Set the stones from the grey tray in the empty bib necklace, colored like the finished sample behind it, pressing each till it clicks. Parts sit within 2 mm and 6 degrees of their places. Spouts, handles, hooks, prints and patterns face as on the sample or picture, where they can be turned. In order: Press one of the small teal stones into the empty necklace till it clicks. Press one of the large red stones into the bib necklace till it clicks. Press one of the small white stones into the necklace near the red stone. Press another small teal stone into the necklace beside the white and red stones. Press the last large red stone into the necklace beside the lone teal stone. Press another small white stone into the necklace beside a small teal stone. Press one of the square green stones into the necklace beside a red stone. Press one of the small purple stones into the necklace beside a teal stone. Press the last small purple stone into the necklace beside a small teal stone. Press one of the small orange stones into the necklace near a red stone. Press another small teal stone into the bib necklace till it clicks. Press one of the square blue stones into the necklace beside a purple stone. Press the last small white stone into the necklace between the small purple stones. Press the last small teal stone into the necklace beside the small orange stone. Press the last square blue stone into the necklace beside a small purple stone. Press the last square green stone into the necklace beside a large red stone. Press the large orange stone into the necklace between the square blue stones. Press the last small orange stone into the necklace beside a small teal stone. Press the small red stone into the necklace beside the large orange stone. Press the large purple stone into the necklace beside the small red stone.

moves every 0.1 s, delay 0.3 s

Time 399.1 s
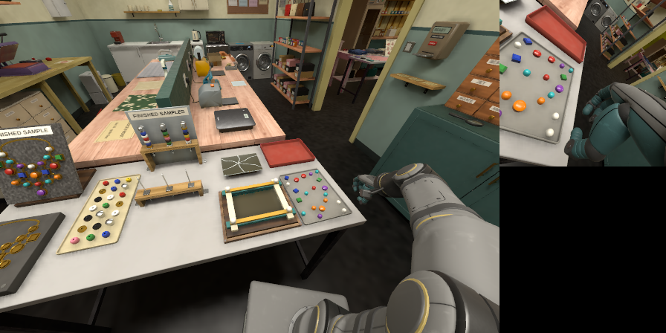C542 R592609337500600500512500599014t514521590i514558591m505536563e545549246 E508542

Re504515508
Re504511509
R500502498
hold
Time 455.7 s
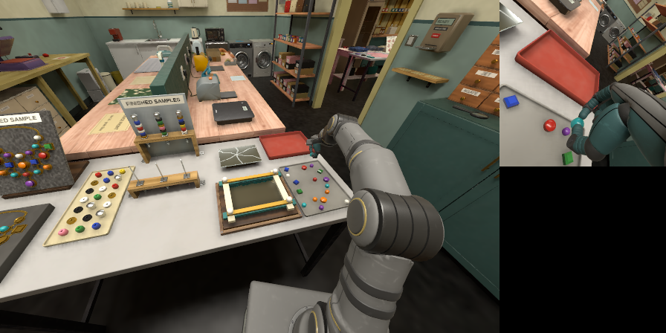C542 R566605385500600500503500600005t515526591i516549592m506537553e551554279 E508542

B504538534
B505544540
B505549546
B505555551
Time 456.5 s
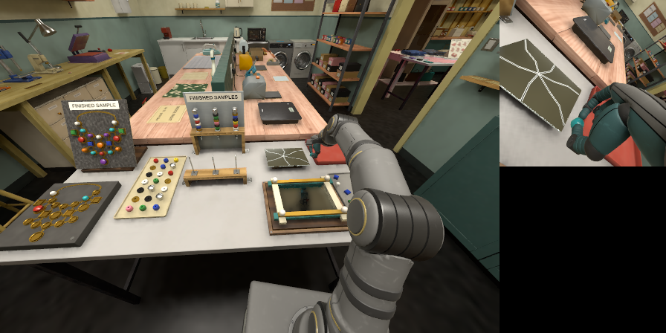C542 R566605385500600500503500600005t515526591i516549592m506537553e548554280 E508542

B505571565
B505572566
B506572566
B506571565
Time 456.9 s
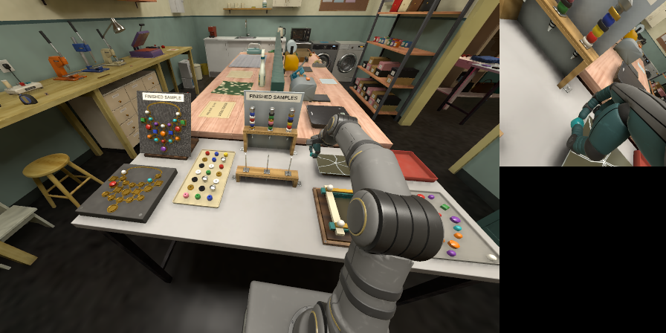C543 R566605385500600500503500600005t515526591i516549592m506537553e547554279 E508542

B506569564
B505566561
B505562558
B505558554
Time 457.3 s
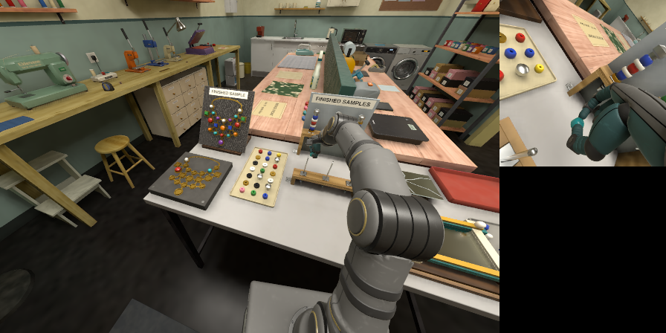C543 R566605385500600500503500600005t515526591i516549592m506537553e548554279 E508542

B505553549
B505547543
B504541538
B504534532
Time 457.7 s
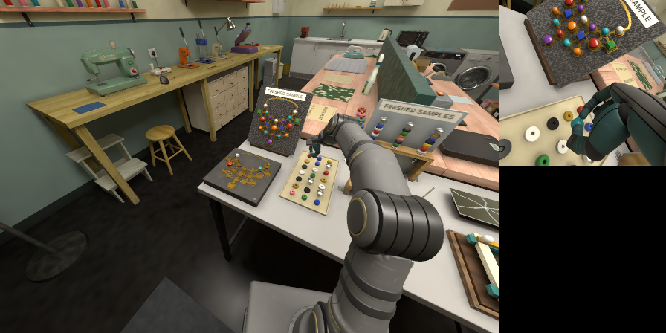C543 R566605385500600500503500600005t515526591i516549592m506537553e549554279 E508542

B503527525
B502519518
B501512511
hold
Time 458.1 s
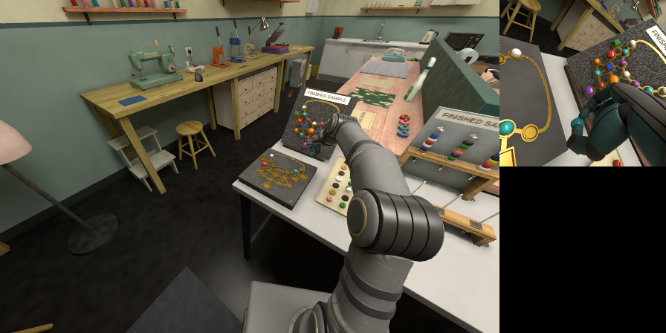C543 R566605385500600500503500600005t515526591i516549592m506537553e553554278 E508542

hold
hold
hold
R498502498
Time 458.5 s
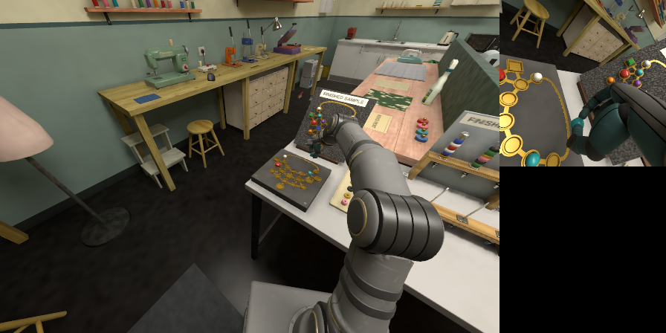C543 R566605385500600500503500600005t515526591i516549592m506537553e553554278 E508542

R492504501500497500500
R483508504500494500500t502510496i501490494
R472511507500491500500
R465514509500490500500
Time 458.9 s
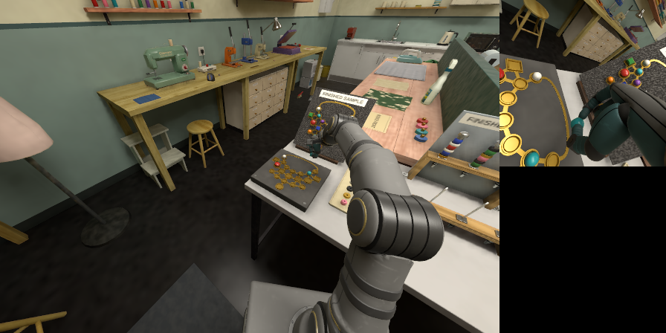C542 R566605385500600500503500600005t515526591i516549592m506537553e552554279 E508542

R460515510500489500500
R460516511500489500500
R465516509500489501500
R473515507500489501500
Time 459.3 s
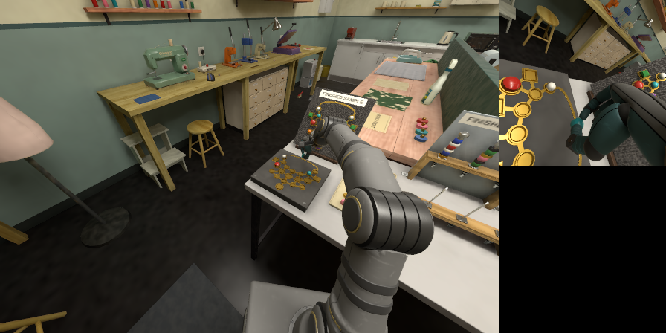C542 R555610389500600500491500600005t516525592i515548592m506537553e551556282 E508542

R484511503501491500500
R491508501501493500500
hold
R499503498500498501500
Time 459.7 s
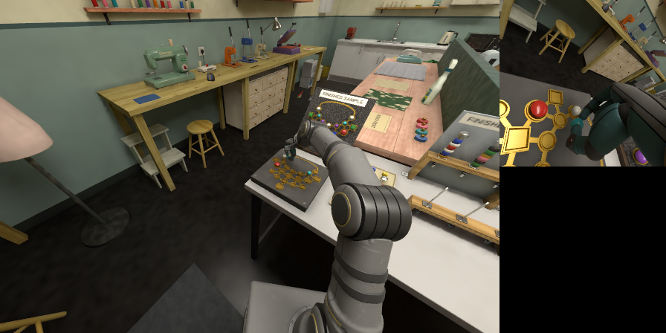C542 R543615392500600500477500597005t516525592i515548592m506537553e550559287 E508542

R500501498
hold
hold
R501505498t502517491i503487492m500500501
